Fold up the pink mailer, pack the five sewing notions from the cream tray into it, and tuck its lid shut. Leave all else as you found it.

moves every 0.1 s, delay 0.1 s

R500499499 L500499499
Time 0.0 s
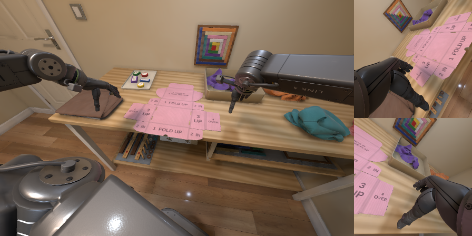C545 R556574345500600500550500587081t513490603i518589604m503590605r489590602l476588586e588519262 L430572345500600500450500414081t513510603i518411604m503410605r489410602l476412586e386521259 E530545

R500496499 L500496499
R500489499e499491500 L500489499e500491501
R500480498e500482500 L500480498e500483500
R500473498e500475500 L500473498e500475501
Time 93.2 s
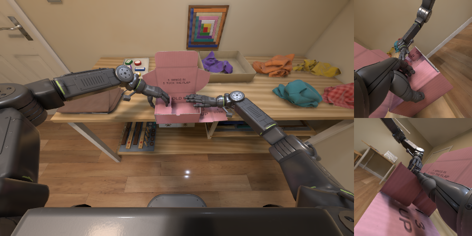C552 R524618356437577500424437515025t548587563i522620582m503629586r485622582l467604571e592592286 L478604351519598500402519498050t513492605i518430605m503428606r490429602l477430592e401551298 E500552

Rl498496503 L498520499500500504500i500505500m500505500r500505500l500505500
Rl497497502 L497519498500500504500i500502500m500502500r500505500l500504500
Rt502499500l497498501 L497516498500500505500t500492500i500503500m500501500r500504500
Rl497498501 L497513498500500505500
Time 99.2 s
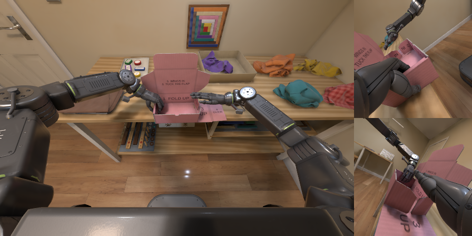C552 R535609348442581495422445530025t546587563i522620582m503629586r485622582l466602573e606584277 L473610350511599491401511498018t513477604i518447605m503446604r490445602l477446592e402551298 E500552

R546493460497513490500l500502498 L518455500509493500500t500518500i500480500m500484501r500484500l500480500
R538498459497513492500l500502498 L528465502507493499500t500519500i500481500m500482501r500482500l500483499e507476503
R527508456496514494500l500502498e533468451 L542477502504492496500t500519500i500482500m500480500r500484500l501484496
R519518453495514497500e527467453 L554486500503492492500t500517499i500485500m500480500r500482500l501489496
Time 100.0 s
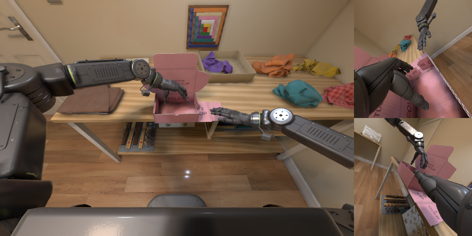C552 R551612326451587503427457553025t546587563i522620582m503629586r485622582l466605570e625567251 L502595352524597504404524485081t513510603i518412605m503411605r490412602l477414587e412543304 E500552

R499500500500500500500 L557516502502501489500
L554521502502503490500
L541520502501503492500
L524513501
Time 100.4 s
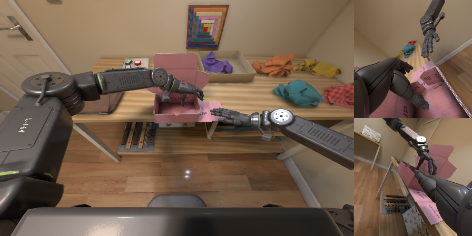C552 R551613325451587503427457553025t546587563i522620582m503629586r485622582l466605570e624567251 L521601353535594505407535487081t513510603i518412605m503411605r490410602l476412586e424553309 E500552

hold
hold
hold
L499500499
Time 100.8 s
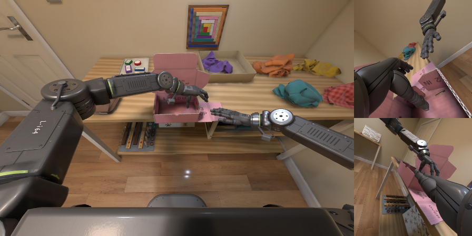C552 R551612326451587503427457553025t546587563i522620582m503629586r485622582l466605570e625567251 L523602353537593504408537488081t513510603i518412605m503411605r490410602l476412585e425556309 E500552

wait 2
R498499498
L499499498
Le500497500
hold
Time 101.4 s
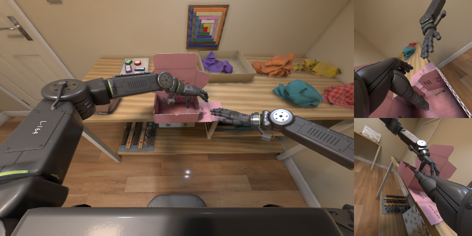C552 R551612325451587502427457553025t546587563i522620582m503629586r485622582l466605570e625567251 L523602353537593505408537488081t513510603i518412605m503411605r490410602l476412585e425556309 E500552

L499499499
hold
hold
Rt504496501m500493507r501494506l502495505
Rt502494502m500488511r502489511l504494507
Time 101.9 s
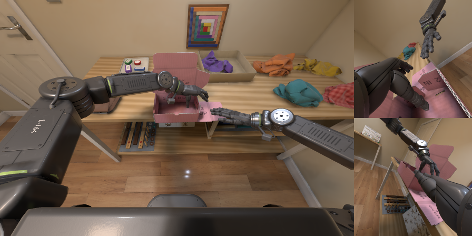C552 R551612325451587503427457553025t546587563i522620582m503629586r485622582l466604570e625566250 L523601353537593505408537488081t513510603i518412605m503411605r490410602l476412585e425554309 E500552

Rt502494502m500488511r503488511l504496504
Rt502493500m499487510r502487510l501497504
Rt501493498m499486509r500487509l497489508
Rt500494498m498485508r496486508l494488508
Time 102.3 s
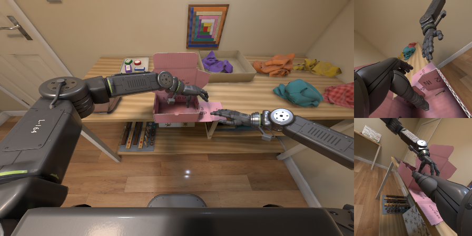C552 R551612325451587503427457553024t549580564i522620582m503613599r488607596l470599577e625566250 L523601353537593505408537488081t513510603i518412605m503411605r490410602l476412585e425554309 E500552

Rt497496498m499485507r495485507l494488507
Rt496497500m500485505r497485506l496487506
Rt496498500m502484504r500485504l497487505
Rt497498502m502484503r502485503l500487504
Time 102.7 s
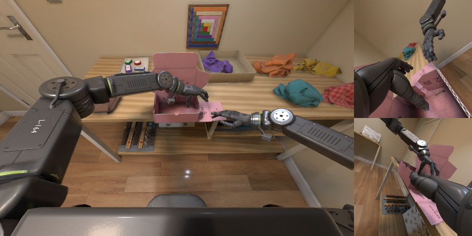C552 R551612325451587502427457553020t545574563i522620582m502594608r484589604l463582587e625566250 L523602353537593505408537488081t513510603i518412605m503411605r490410602l476412585e425554309 E500552

Rt497498503m501484502r502485502l502488503
Rt497498503m500484501r502485501l504488502
Rt498499503m500484500r502485500l504488501
Rt498499502m500484499r502485499l504488500
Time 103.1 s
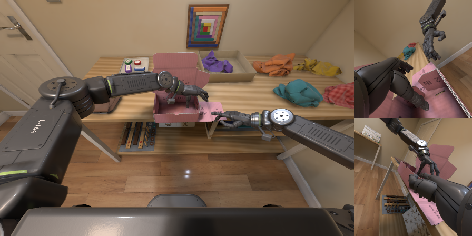C552 R551612325451587502427457553012t542572566i522620582m503574611r486570607l465566591e625566250 L523602353537593505408537488081t513510603i518412605m503411605r490410602l476412585e425554309 E500552

R502510494500503500500m500485497r502485498l504488499 L497506500
R507530486499508500500t499500501m500485496r502485497l504489498 L494519501501500499500
R510547481499511501500t499500501m501485495r502486496l505490498 L492528502
R510554482499511500500m501486494r502486495l504491497 L493530501
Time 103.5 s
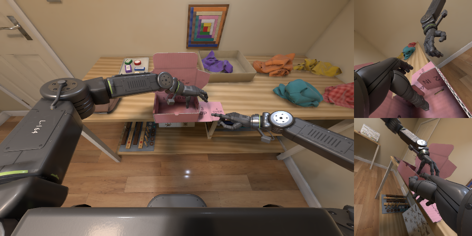C552 R552617323451587504430457557003t540571568i522620582m503555607r489551605l469551589e625566248 L522605353537593505408537488081t513510603i518412605m503411605r490410602l476412585e425559309 E500552

R506552490499508500500t499499501m500487493r502487494l503491496 L495525500
R500545501500505500500m500487492r502487493l503491495 L497520500
R496534511t499500501m500488492r502488492l503492495 L499514500
R495520519m500489491r501489491l503492494 L499510499
